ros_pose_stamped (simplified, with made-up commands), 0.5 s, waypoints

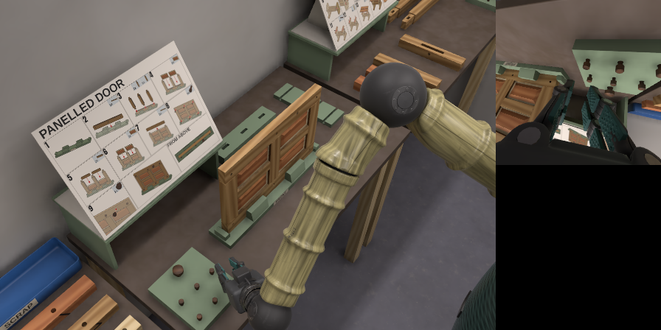R 678 188 101, 73 -37 -57, 44 90 -1, 26. Camera 285 661 1187, 38 -54 -75, -81 -58 0
pose: {position: {x: 0.6782, y: 0.1884, z: 0.1014}, orientation: {x: 0.198, y: 0.865, z: -0.108, w: 0.449}}
gripper: {position: 0.0260}

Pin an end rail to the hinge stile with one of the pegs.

pose: {position: {x: 0.6797, y: 0.1858, z: 0.0629}, orientation: {x: 0.196, y: 0.864, z: -0.104, w: 0.451}}
